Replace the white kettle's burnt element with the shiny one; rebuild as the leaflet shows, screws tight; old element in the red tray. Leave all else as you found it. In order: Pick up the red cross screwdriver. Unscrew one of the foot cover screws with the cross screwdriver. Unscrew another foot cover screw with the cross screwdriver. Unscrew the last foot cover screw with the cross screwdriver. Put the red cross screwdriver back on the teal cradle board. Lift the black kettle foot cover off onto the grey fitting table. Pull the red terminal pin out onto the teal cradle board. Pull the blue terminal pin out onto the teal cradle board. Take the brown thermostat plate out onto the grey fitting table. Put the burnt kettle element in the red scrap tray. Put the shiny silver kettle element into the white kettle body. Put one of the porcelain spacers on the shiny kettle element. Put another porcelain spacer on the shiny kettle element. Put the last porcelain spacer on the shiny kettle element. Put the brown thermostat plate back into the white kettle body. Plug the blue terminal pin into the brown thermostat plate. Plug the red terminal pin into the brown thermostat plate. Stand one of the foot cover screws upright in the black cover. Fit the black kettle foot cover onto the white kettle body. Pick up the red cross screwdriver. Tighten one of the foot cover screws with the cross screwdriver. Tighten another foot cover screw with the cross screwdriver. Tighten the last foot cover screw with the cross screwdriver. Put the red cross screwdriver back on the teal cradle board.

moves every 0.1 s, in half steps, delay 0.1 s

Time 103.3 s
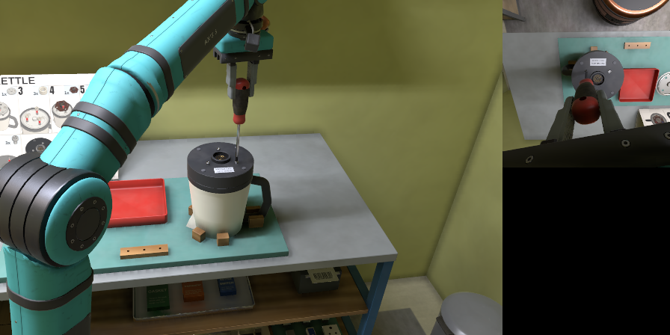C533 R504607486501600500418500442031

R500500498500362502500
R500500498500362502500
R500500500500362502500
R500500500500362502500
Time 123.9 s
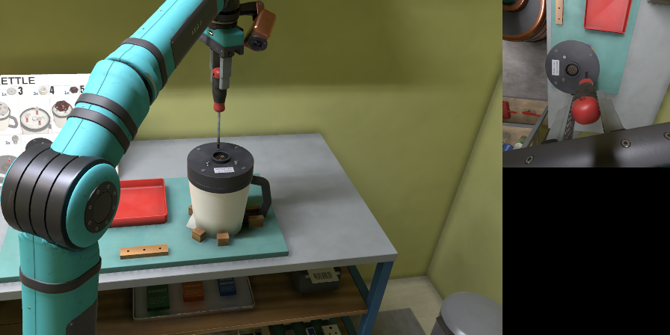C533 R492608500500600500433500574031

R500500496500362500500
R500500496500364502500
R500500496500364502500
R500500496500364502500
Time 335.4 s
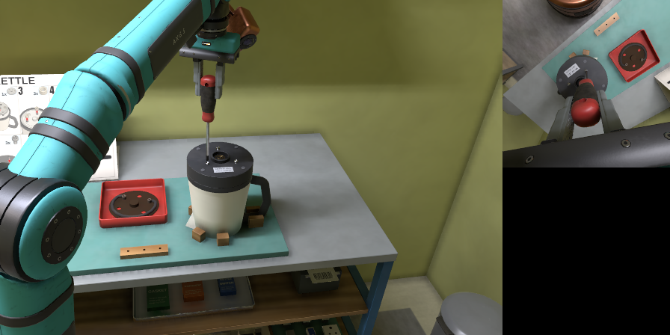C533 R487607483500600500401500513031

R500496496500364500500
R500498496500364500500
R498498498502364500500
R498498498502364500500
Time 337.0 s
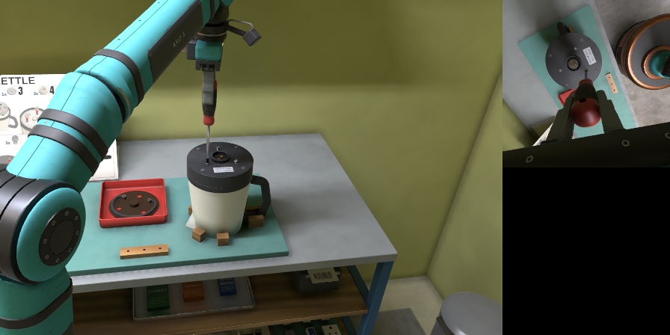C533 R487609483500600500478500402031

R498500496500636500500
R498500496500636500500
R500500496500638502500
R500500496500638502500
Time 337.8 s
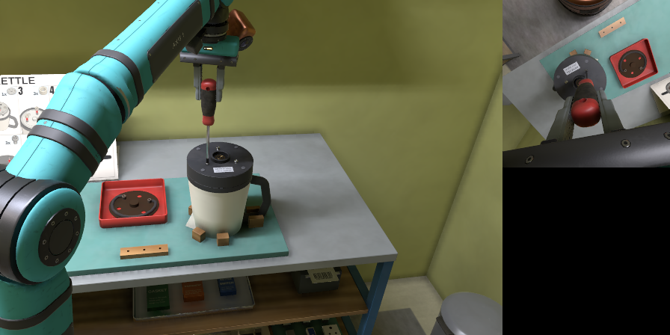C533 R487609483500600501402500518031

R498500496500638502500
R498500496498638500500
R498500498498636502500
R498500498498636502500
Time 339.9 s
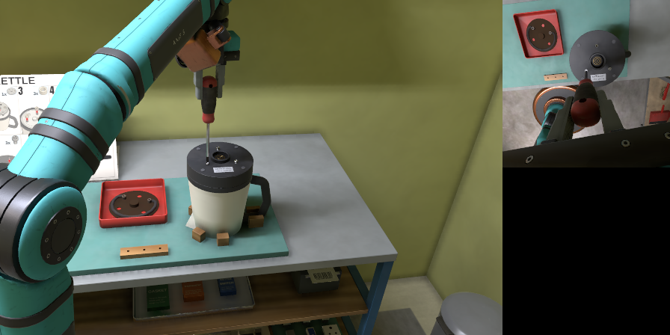C533 R487607483500600500593500536031

R500498498500368500500
R500498496500366500500
R498498496502366498500
R498498496502366498500
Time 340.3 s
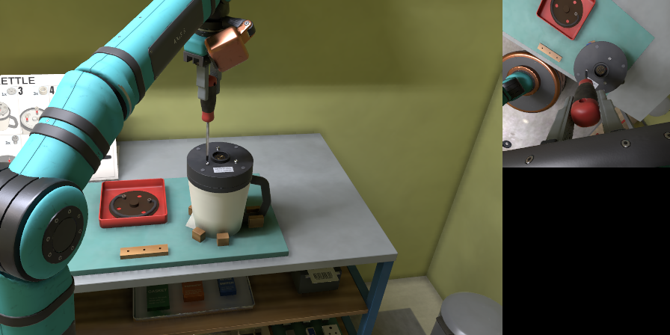C533 R487607483500600500544500590031

R498496496502364498500
R500496498500364500500
R500496498500364500500
R500496498500364500500
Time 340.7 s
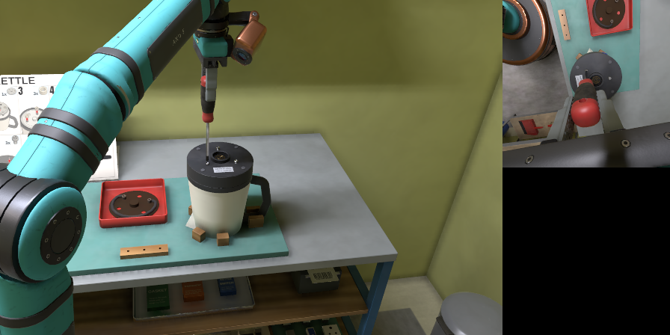C533 R487607483500600500465500594031

R498496496502364500500
R498496496502364500500
R500498496502364500500
R500498496500364500500
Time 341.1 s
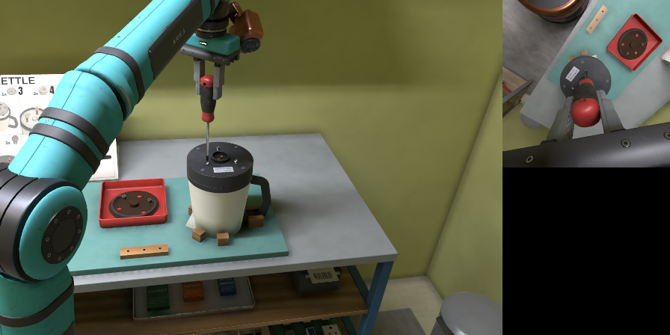C533 R487607483500600500408500538031

R500498496500366500500
R498496498500366500500
R498496498502364500500
R498496498502364500500
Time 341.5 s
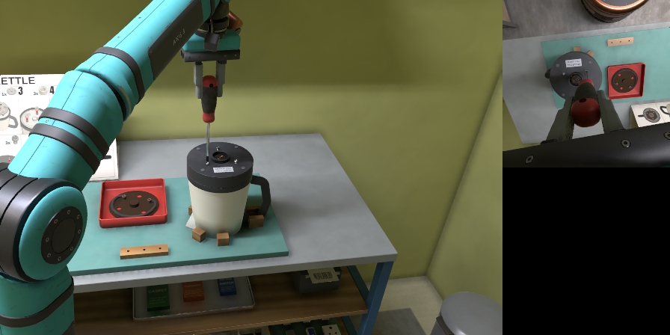C533 R487607483500600500409500460031

R500498496500364500500
R500496496500364500500
R500496496500364500500
R500496496500364500500
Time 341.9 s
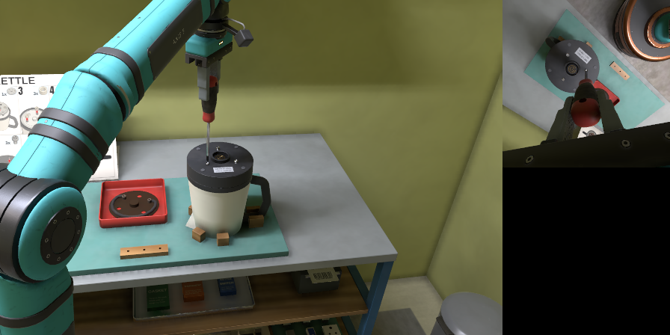C533 R487607483500600500467500406031

R498498496500368500500
R498506498500402500500
R498514498
R500512498498516500500
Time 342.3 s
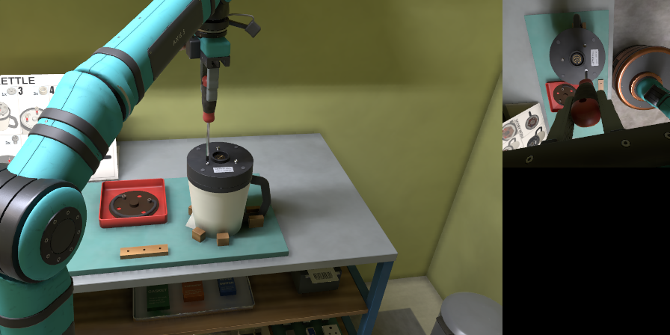C533 R487608483500600501545501411031

R500506496500576500500
R500502496500616500500
R498500496500630500500
R498500496500636500500
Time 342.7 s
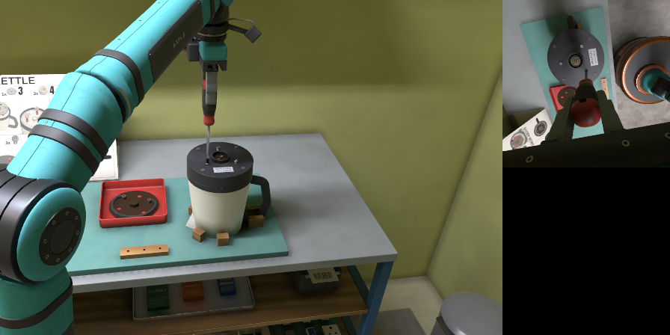C533 R487609483500600500504500400031

R498500496500636500500
R500500496500638500500
R500500496500638500500
R500500496500638500500
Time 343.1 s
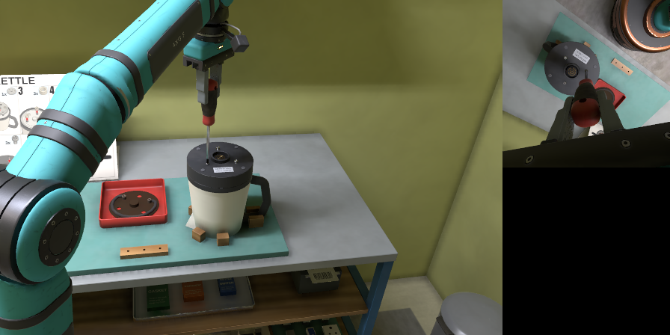C533 R487609483500600501438501422031

R498500496500636500500
R498500496500636500500
R498500496498636500500
R498500496498638502500
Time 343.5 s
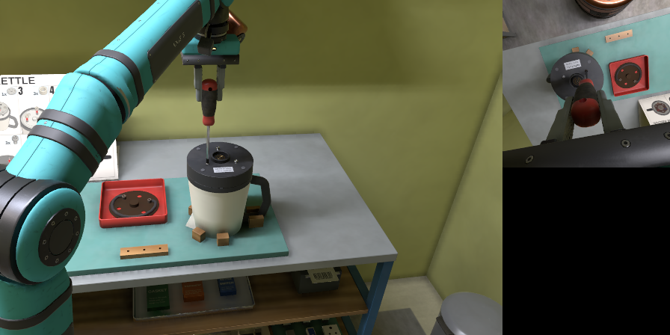C533 R487609483500600501400500502031

R498500496500638502500
R498500496500638502500
R498500496500636500500
R498500498498636502500
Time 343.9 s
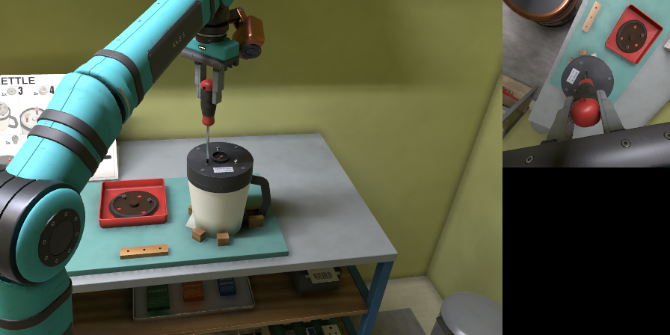C533 R487609483500600501426500567031

R498500498498624502500
R498500498500584502500
hold
hold
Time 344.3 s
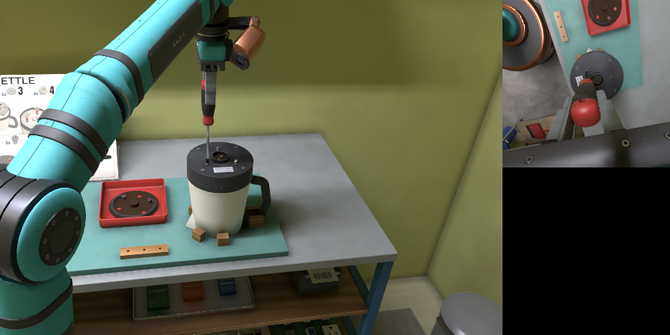C533 R487609483500600500488500599031

hold
hold
R498500496500542502500
R498500496500584502500
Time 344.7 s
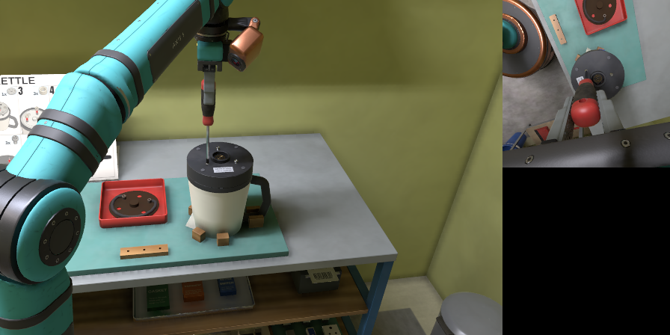C533 R487609483500600500494500600031

R498500496500614502500
R498500498500622502500
R498500498500626502500
R498500498500626502500
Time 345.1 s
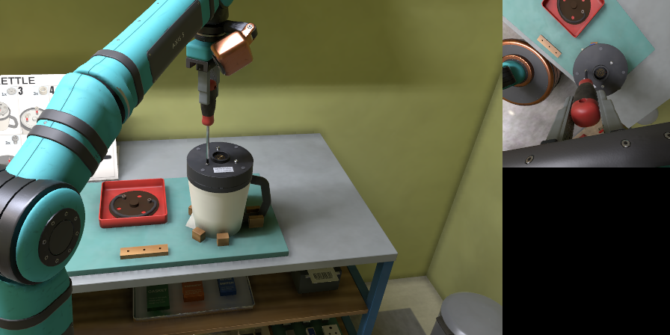C533 R487609483500600500554500584031

R500500496500628502500
R500500496500620502500
R500500496500588500500
hold
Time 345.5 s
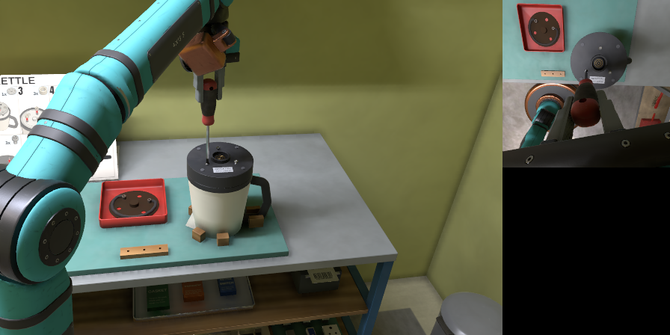C533 R487609483500600500593500535031

R498500496500520500500
hold
hold
hold
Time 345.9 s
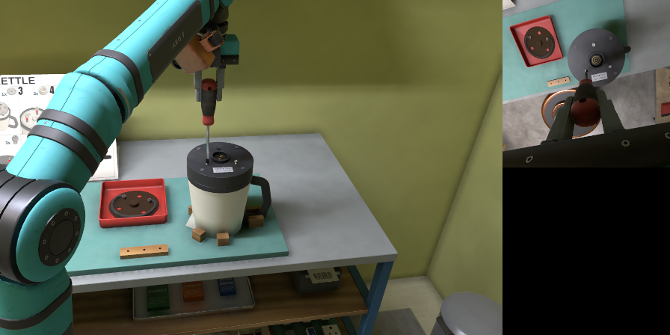C533 R487609483500600501598500517031

R500480498500486500500
R500462496500462500500
R502452496500424500500
R504460496500392500500
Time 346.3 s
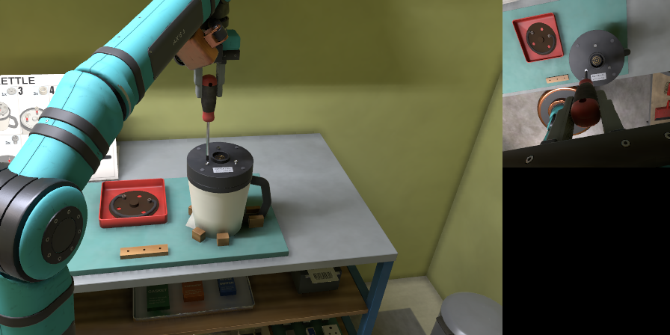C533 R487606483500600500595500530031

R508476499500374500500
R512488499500368500500
R516492500500368498500
R520496500500368498500
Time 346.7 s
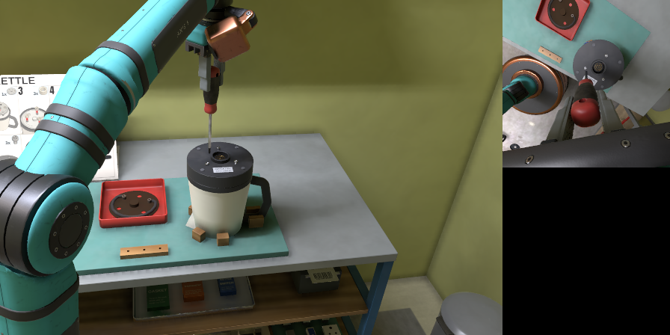C533 R489602483499600500541500591031

R524496501502368498500
R528498503502368500500
R530496503502368500500
R530498503500368500500
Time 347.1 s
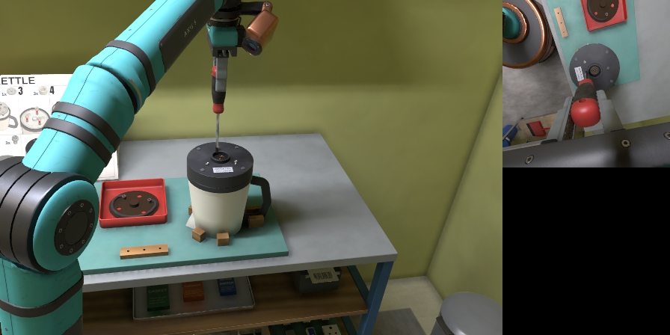C533 R493602484500600500474500596031

R530496503500368498500
R530496501500368498500
R528496501502368500500
R524498501502368500500
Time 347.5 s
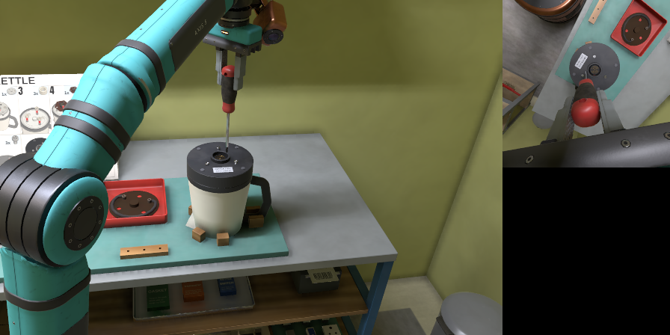C533 R499602485500600500413500549031

R522498500502368500500
R518498500500368500500
R514496500500368500500
R510496499500368500500
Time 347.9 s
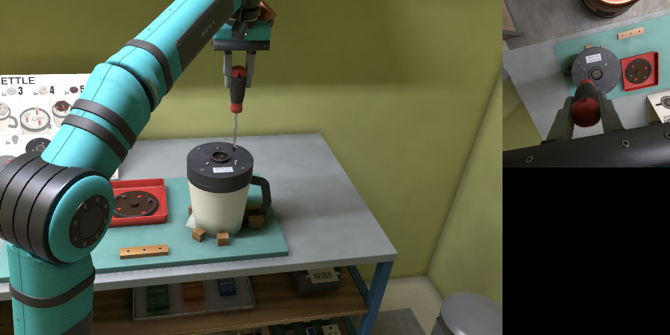C533 R503602486500600500407500463031

R504496498500366500500
R500496496500364500500
R498498498500362500500
R500498496500378500500
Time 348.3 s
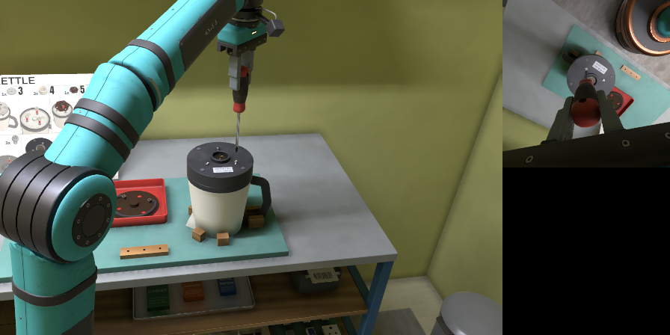C533 R503602486500600500463500407031

R500498496500420500500
R500496496
hold
hold
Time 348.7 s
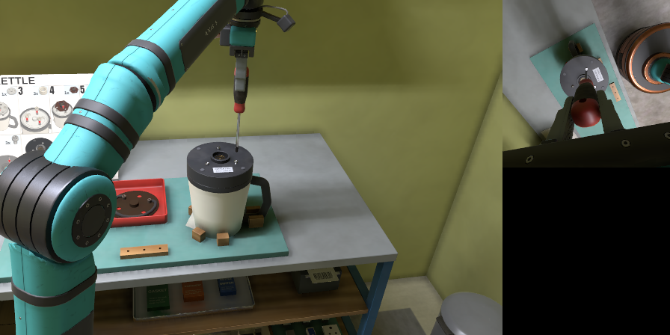C533 R503602486500600500497500400031

hold
R498514496
R498528496
R498536496500498500500
R498530496500506500500
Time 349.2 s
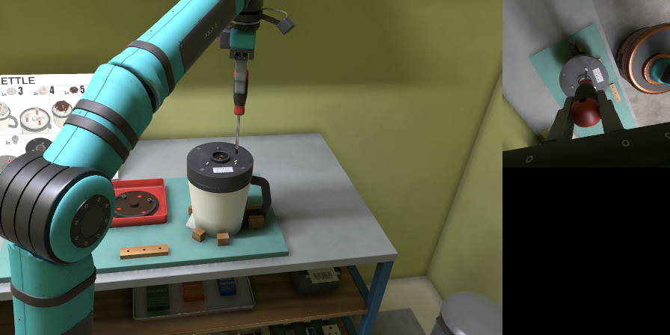C533 R503604486500600500498500400031

R500518496500544500500
R500506496500588500500
R500502498500620502500
R500502498500632502500
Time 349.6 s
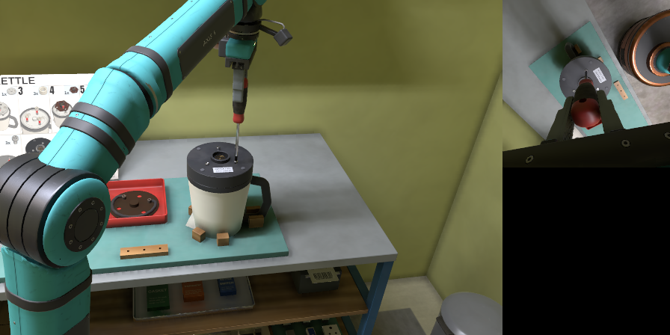C533 R503608486500600500476500403031

R500502498500636500500
R498502496500638500500
R498502496500638500500
R498502496500638500500
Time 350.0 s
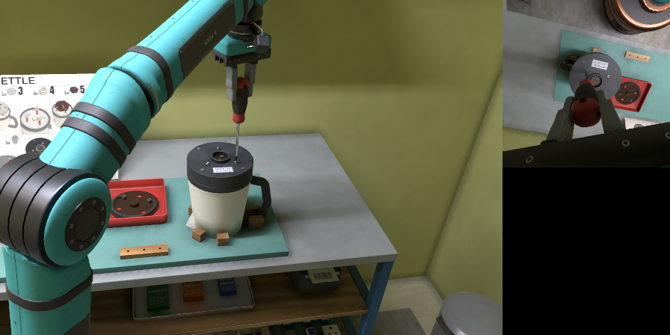C533 R503608486500600500409500459031

R498500496500636500500
R498500498500636500500
R500500498500636502500
R500500498500636502500
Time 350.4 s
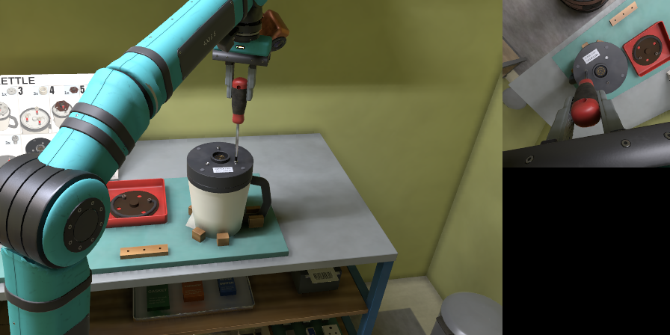C533 R503608486500600501404500528031

R500500496500636502500
R498500496500636500500
R498500496500636500500
R498500498500636500500
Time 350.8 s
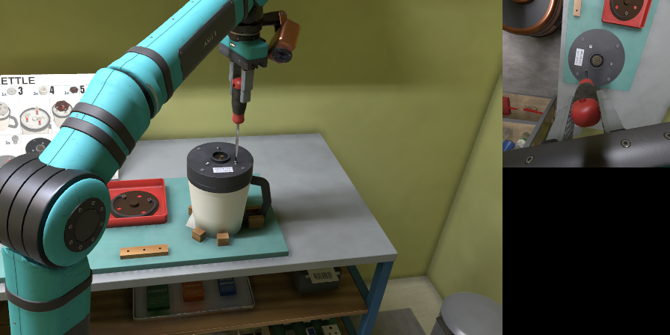C533 R503608486500600501464499593031

R498500498500638502500
R498500498500638502500
R498500498500636502500
R498500498500636502500
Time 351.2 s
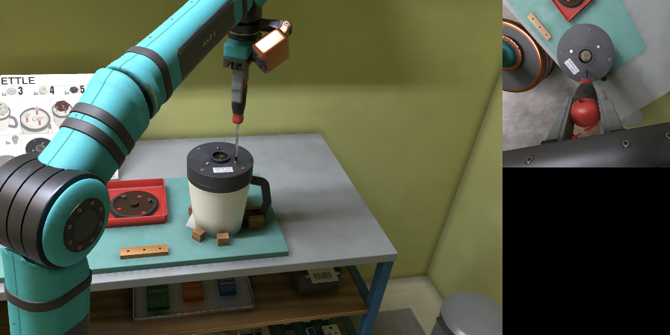C533 R503608486500600500534499594031

R498500498500636502500
R500498498500630502500
R500490498500592502500
R500482496500540502500
